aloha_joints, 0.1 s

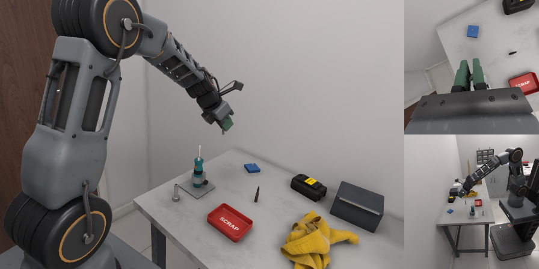R joints -4 14 105 -38 30 57, 592 -25 1048, 58 -27 -77, -43 -90 0, 9. Torso joints 466. Base. Camera -60 -319 1317, 79 47 -40, 53 -84 7
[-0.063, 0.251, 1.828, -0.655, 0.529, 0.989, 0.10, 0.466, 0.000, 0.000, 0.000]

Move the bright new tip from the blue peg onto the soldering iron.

[-0.129, 0.113, 2.009, -0.717, 0.523, 1.086, 0.00, 0.466, 0.000, 0.000, 0.000]
